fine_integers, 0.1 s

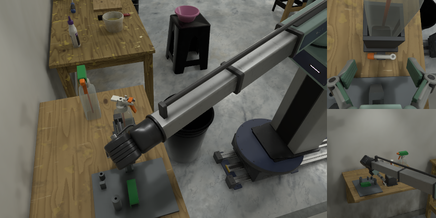R 931 231 862, -8 -60 -79, -99 -2 12, 95. Camera 954 719 1543, -20 -67 -72, -96 28 1
93149,23125,86242,18639,-17597,5021,9505

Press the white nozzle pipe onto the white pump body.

93469,23061,85113,18082,-18252,4119,9504
